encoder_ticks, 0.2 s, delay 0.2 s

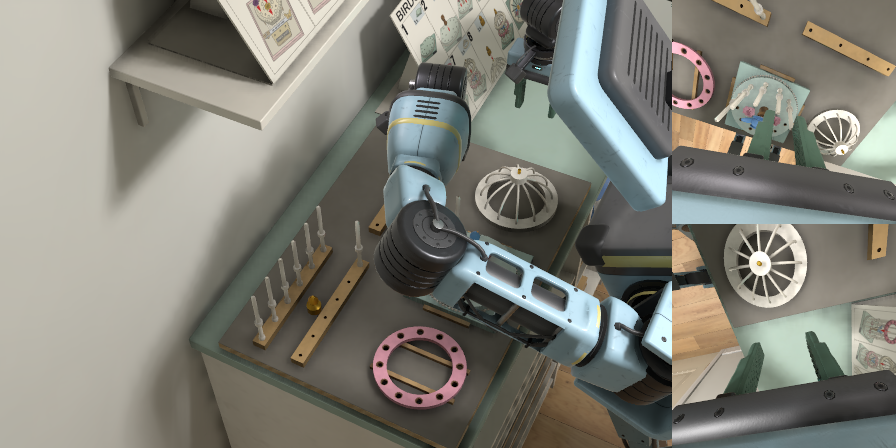R joints 133 58 -88 124 103 -97 -24, 415 -252 978, 0 0 -100, 100 1 0, 52. L joints 144 16 -99 93 113 -87 84, 480 23 1014, 0 0 -100, 16 -99 0, 23. Torso joints 366. Base. Camera 41 997 2196, 35 -53 -77, -87 -49 -6
3561,2711,1045,3456,3218,947,1775,52,3691,2225,917,3105,3339,1063,3006,23,366,0,0,2048

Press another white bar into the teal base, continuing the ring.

3561,2711,1045,3456,3218,947,1775,52,3646,2273,905,2976,3294,1024,2838,24,366,0,0,2048
